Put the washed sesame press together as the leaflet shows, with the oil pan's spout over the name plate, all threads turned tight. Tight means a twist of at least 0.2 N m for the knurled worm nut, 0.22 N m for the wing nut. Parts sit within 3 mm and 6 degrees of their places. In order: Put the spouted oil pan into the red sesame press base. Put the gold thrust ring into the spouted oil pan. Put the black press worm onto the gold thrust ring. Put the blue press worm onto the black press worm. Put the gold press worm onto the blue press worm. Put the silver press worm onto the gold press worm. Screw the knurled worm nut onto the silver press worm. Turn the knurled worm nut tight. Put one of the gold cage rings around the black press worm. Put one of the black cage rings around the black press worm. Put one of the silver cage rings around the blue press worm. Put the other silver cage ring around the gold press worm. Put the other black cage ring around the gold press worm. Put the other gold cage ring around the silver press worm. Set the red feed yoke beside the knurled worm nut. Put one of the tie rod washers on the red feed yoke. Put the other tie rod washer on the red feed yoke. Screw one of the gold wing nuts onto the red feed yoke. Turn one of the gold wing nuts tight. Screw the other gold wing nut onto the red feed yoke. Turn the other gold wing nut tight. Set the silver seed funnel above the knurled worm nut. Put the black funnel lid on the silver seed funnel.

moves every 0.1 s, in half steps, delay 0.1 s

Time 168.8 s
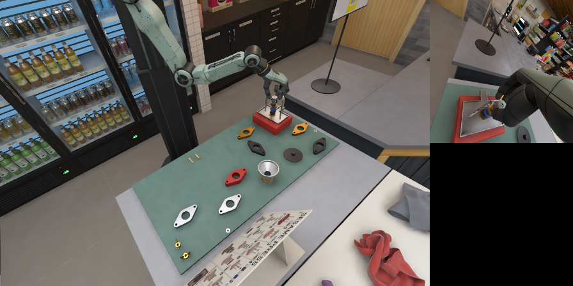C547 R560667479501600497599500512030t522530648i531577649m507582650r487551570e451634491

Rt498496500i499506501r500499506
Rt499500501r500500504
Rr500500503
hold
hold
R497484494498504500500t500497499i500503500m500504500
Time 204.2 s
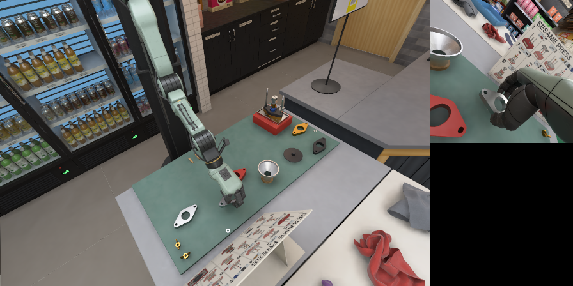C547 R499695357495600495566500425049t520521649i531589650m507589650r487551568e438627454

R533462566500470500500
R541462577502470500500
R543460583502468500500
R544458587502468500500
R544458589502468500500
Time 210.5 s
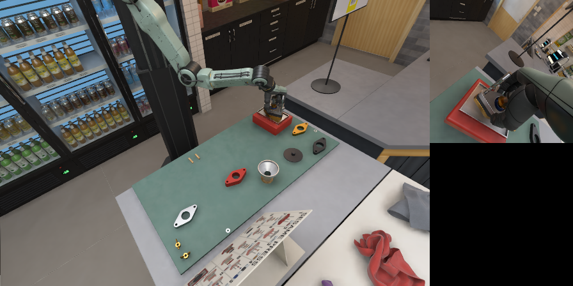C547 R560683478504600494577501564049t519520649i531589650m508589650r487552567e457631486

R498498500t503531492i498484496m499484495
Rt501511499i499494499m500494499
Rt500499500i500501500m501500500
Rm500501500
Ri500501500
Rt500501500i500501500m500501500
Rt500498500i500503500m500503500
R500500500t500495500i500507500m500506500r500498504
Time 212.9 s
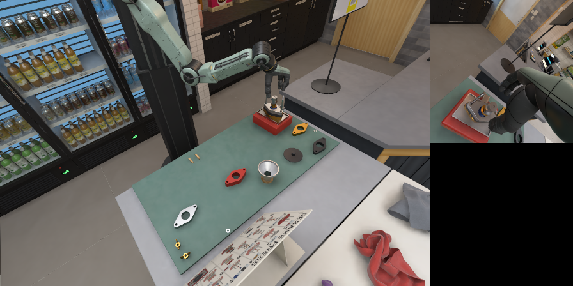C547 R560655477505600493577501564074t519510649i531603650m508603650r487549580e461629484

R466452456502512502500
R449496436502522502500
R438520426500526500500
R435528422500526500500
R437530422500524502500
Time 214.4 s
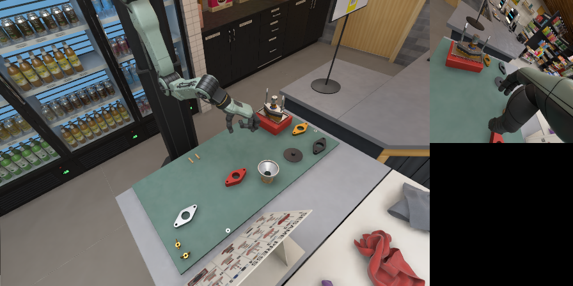C547 R512666418501600494600500507074t519510649i531603650m508603650r487549580e432637478

R437530422498524500500
R437530422498524502500
R439530421498524502500
R439530421498524500500
R437530422498524500500
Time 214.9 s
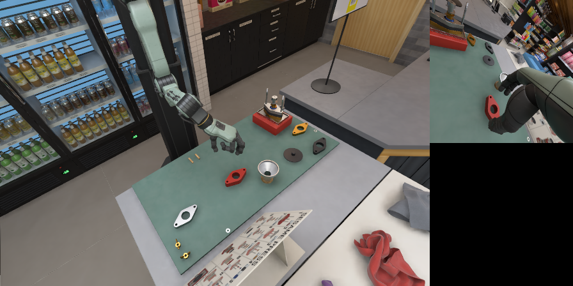C547 R495675396499600494599500484074t519510649i531603650m508603650r487549580e427637474

R437528422498524502500
R439528421498524502500
R439530421498524500500
R439528419498524500500
R439528419498524500500
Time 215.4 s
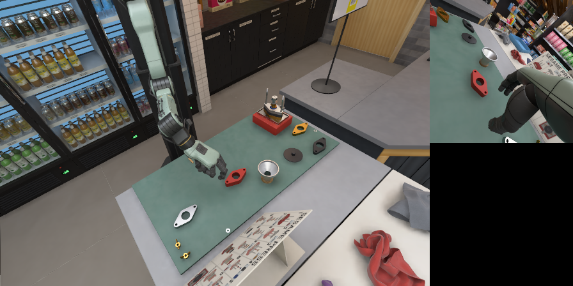C547 R477683374498600494592500461074t519510649i531603650m508603650r487549580e424635467

R439528419498524500500
R439530421498524502500
R439528421498524502500
R441526423498524500500
R446524430496522501500
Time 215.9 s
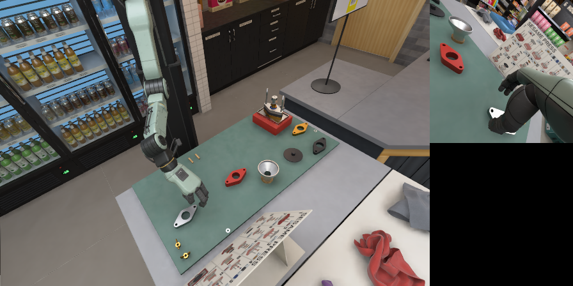C547 R460691352496600496581501441074t519510649i531603650m508603650r487549580e422630454

R461518449496516501500
R475510467498510500500
R490504485
R499500496
hold
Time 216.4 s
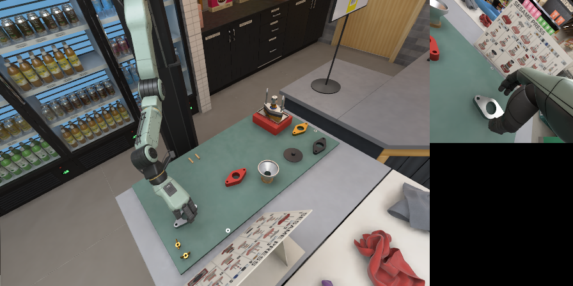C547 R452695342496600496574500433074t519510649i531603650m508603650r487549580e419625446

hold
hold
R500512498
R500526498
R500542500
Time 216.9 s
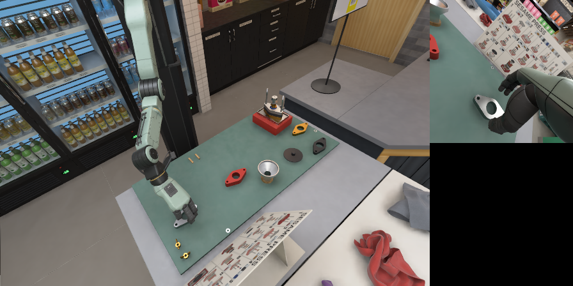C547 R452697342496600495574500433074t519510649i531603650m508603650r487549580e420625446

R500550498
R500542500
R500526500
R500512500
hold
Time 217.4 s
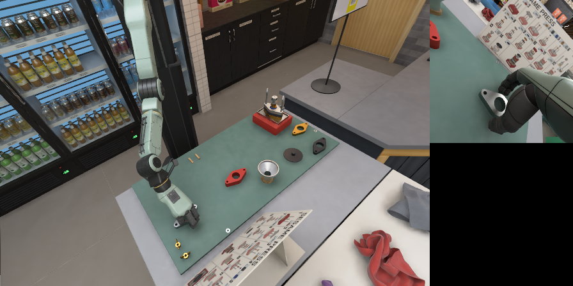C547 R452707341496600495574500433074t519510649i531603650m508603650r487549580e420623442

hold
Rt500502500i500499500m500498500
Rt500506500i500495500m500495500
Rm500495500
Rt500505500i500495500m500495500
Rt500504500i500495500m500495500
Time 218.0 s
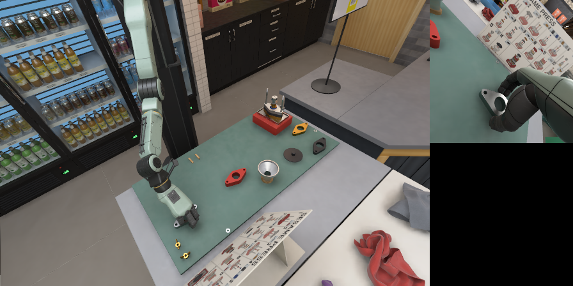C547 R452707341496600495574500433065t519515649i531598650m508598650r487549580e420623442

Rt500504500i500495500m500494500
Rt500504500i500495500m500494500
Rt500504500i500495500m500494500
R500500500t500499500i500495500m500494500
Rt501500500i500499500m500499499
Rt501516498i499493499m500493498r500500498
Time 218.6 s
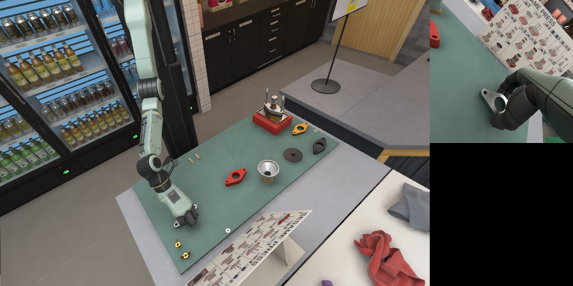C547 R452707341496600495574500433054t519517649i531590650m508590651r487549580e420623442

Rt502532493i499486497m499486495r500500496
Rt504542488i498481495m499480493
Rt504540489r500500496
Rt504541488i498479495m499478493r500500497
Rr500500497
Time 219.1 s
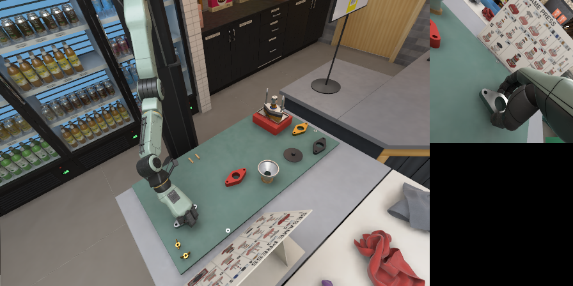C547 R452707341496600495574500433050t519521648i531589650m508590650r487549574e420623442

Rr500501497
R500496500
R500484500m500479493r500501497
R502468502
R510448513r500501497
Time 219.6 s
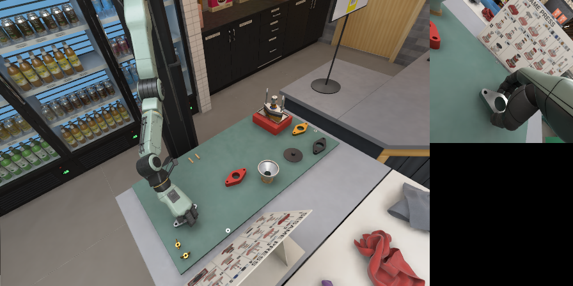C547 R452706341495600495574500433050t519521649i531589650m508589650r487550570e420623443

R520434526
R532440540500492500500
R544456555500480500500
R553470568500472500500
R560472573500472500500
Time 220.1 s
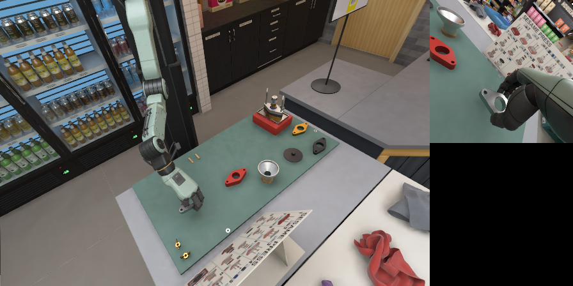C547 R460692352496600494580499440049t520521649i531589650m508589650r487551568e421630453

R565472580502474500500
R565470582502476500500
R563470580502476500500
R563470580502474500500
R565472580502474500500
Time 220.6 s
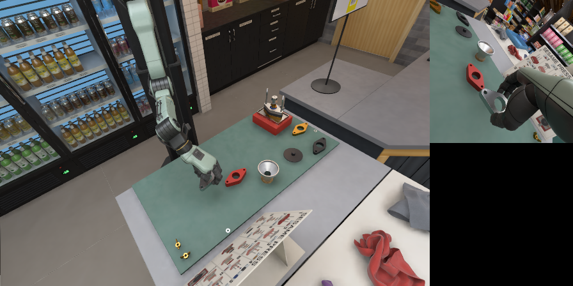C547 R477684374497600493592500461049t520521649i531589650m508589650r487551568e424635466

R565472580502476500500
R565470580502476500500
R563470580502474500500
R563470580502474498500
R565470580502476498500
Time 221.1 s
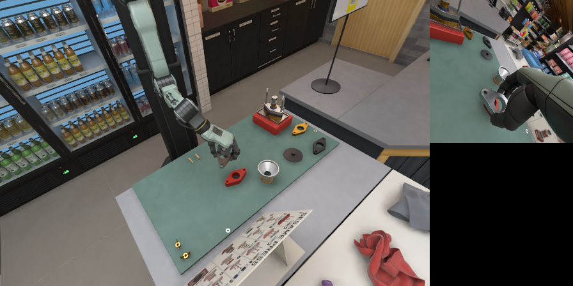C547 R495677396498600492599501484049t520521649i531589650m508589650r487551568e427637474

R565470580502476500500
R565470580502474500500
R565470580502474498500
R563470580502474498500
R563470580502476500500
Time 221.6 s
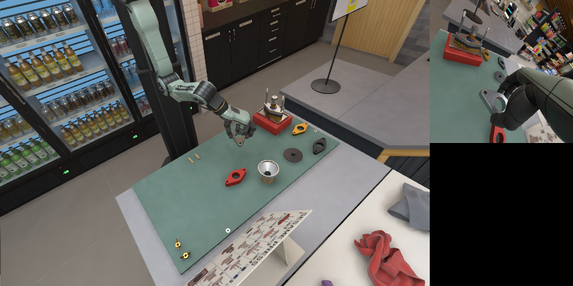C547 R513669418500600492600500508049t520521649i531589650m508589650r487551568e431638479

R565470580502476500500
R565468580502474500500
R563468580502474498500
R563470580502476498500
R563470580502476500500
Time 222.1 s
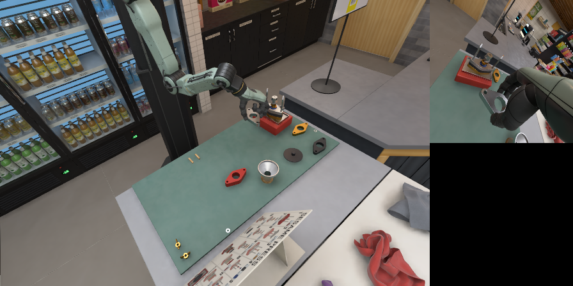C547 R530662440502600493595501531049t520521649i531589650m508589650r487551568e439636480

R563468578502476500500
R563470578502476498500
R560472575502474498500
R556472569502472498500
R553476568502476500500
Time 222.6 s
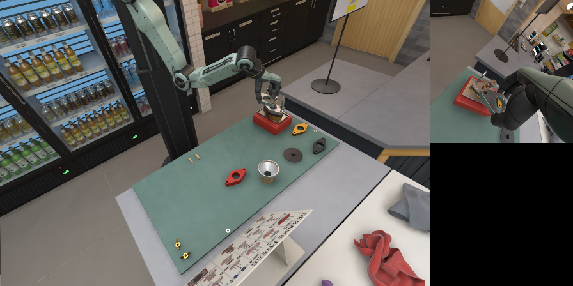C547 R548655462503600494585501553049t520521649i531589650m508589650r487551568e451632481

R554480570502482500500
R546486558500486498500
R532492540500490498500
R515496520
R503496506
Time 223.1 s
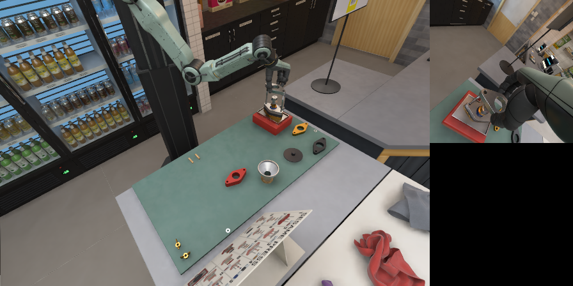C547 R560651477504600494576501565049t520521649i531589650m508589650r487551568e463627483

hold
hold
hold
hold
hold
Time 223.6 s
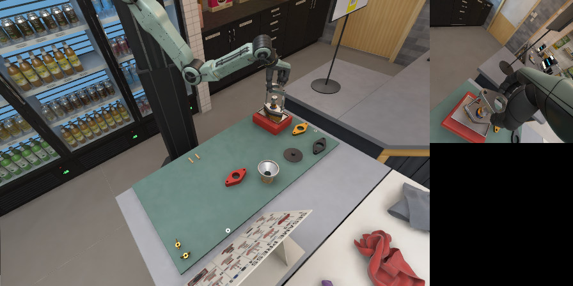C547 R560651477504600495576500565049t520521649i531589650m508589650r487551568e463627483

hold
R498498500500498500500
R500500502t502541488r500501500
R502502502
R500504502
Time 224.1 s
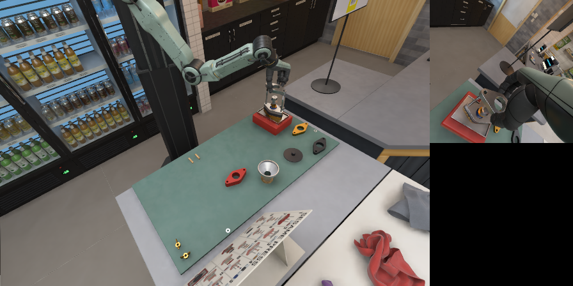C547 R560652477504600495575500566049t519521649i531589650m508589650r487551568e463627483

R500506500498500500500
R500508500
R500508500
R498508500
R498508500
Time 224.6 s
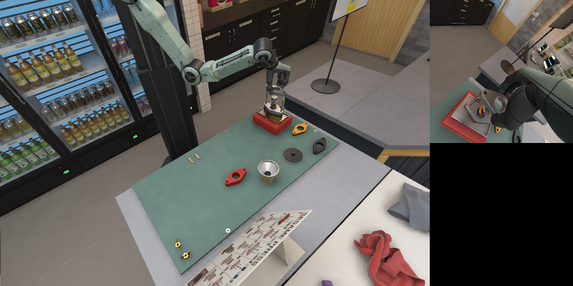C547 R560655478504600494575501566049t519521649i531589650m508589650r487552568e463627483

R498506500
R500508500
R500506500
R500502500
hold
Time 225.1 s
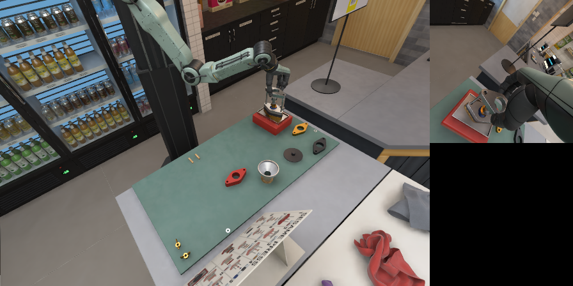C547 R560658478504600494575501566049t519521649i531589650m508589650r487552568e462628484

hold
hold
hold
R500504500
R498514500
R498532500t504541488m499480494
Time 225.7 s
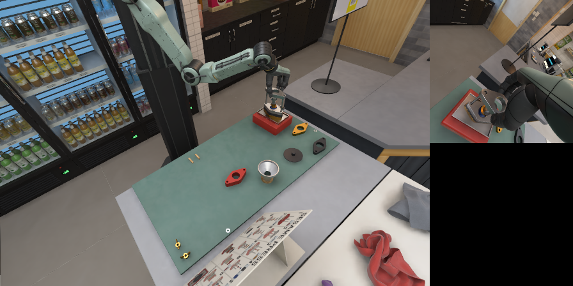C547 R560659478504600494576501566049t519521649i531589650m508589650r487552568e461628484

R500546500
R500554500
R498554500500500500500
R498546500
R500536500
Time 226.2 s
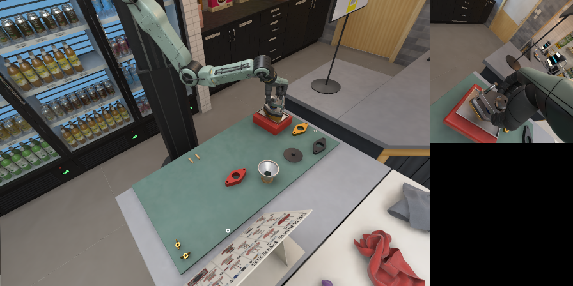C547 R560673478503600494575501566050t519521649i531589650m508589650r487552568e459630485

R498524500
R498514500
hold
hold
hold
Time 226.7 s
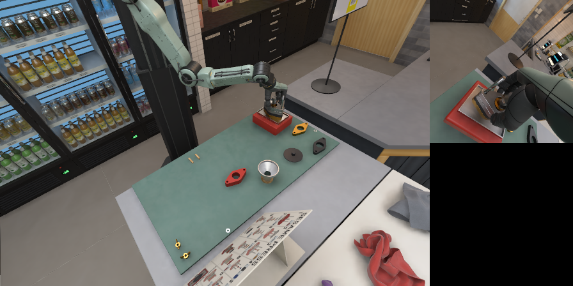C547 R560678478504600494575501566050t519521649i531589650m508589650r487552568e458630485

R498500500t501522496i499489498m500489497
Rt501500500i500499500m500499500
Rt500499500i500501500m500501500
hold
Rt500501500i500501500m500501500
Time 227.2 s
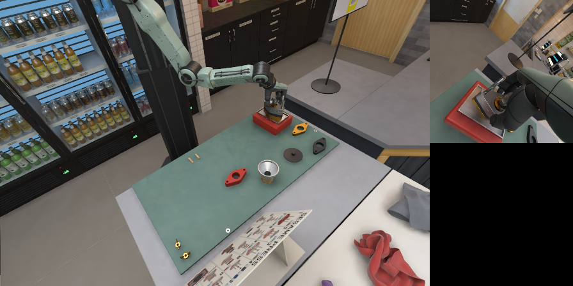C547 R560678478504600494575501566054t519518649i531591650m508591650r487552568e458630485

Rt500500499i500501500m500501500
Rt500496500i500505500m500505500r500500501
Rt500493500i500508500m500508500r500498505
Ri500508500r500499506
Rt500498500i499504500r500499506
Ri499500500r500499506
Rt500501500r500498505
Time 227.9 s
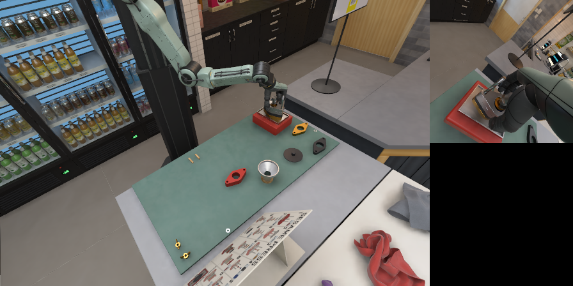C547 R560678478504600494575501566069t519512649i531600650m508599650r487550574e458630485

Rr500499504
hold
hold
R500486500t500497500i500504500m500503500
R500468500
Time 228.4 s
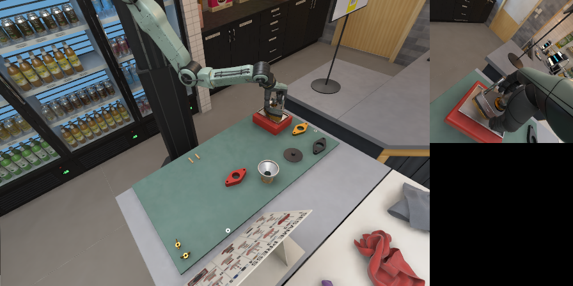C547 R560678478504600494575501566068t519512649i530599650m508599650r487549580e458630485

R500440500
R500418500
R500404500
R502400498
R511404490500502502500
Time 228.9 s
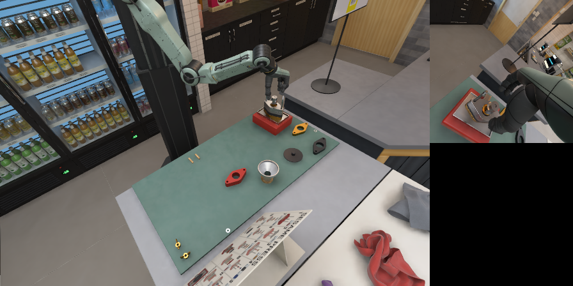C547 R560658478505600494576501566074t519510649i530603650m508602650r487549580e461629484

R523414479500510502500
R539440460500530502500
R553462446500548500500
R564474437500554500500
R570476432500556500500
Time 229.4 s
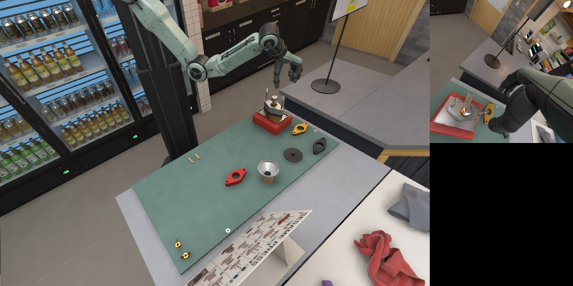C547 R570640468502600493590501543074t519510649i530603650m508602650r487549580e471622480

R571476430500556498500
R571476430497556496500
R571478430497556496500
R571478430498556498500
R568478432498554498500
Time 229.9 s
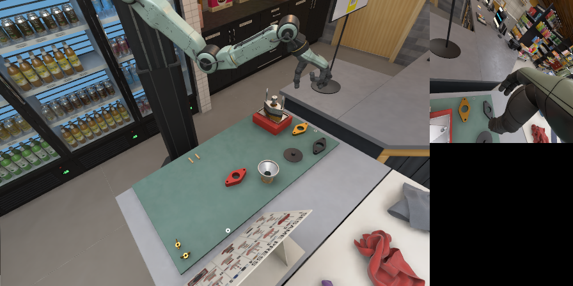C547 R590634448498600494600502491074t519510649i530603650m508602650r487549580e483610476

R564478435496552497500
R555480444496544497500
R547484455497536496500
R541488460498532498500
R534488465498528498500
